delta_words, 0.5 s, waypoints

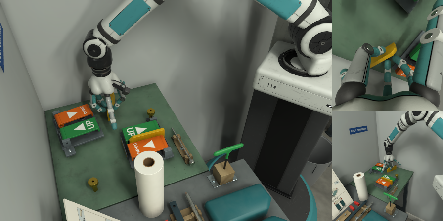R -205 706 769, 0 100 1, -100 0 0, 25, tips 0 -21 147, 111 -36 131, 12 16 146, -12 17 146, -113 -37 129. Base. Camera 754, 0 69 73, 100 0 0

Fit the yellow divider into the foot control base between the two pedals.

R down 2 away 1 tipaway 0 close 9t500505500i502499499m497496500r502497500l500500500
